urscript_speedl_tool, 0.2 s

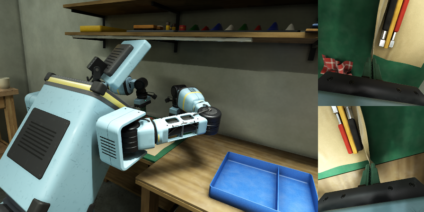R 124 418 1107, 2 99 11, 55 -10 83, 2. L -76 412 1238, 10 99 6, -56 11 -82, 2. Base. Camera 513, 1 27 96, 100 -5 0

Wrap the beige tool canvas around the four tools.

speedl(in_tool([0.001, -0.074, -0.010, -0.13, 0.02, 0.00]), a=5) # right
rq_move(245) # right
speedl(in_tool([0.000, 0.074, -0.012, 0.12, -0.02, 0.00]), a=5) # left
rq_move(255) # left
set_base([0.000, 0.000, 0.00])
